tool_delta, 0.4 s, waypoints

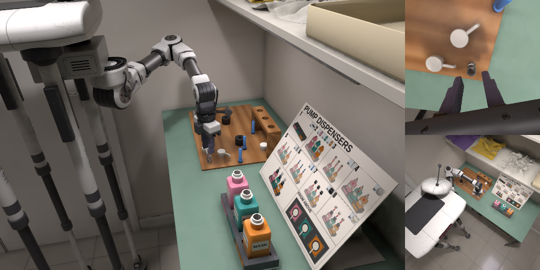R -19 625 943, 0 100 0, 52 0 -85, 32. Base. Camera 703, -3 52 86, 100 6 0

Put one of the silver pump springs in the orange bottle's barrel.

R501499532 B500500500
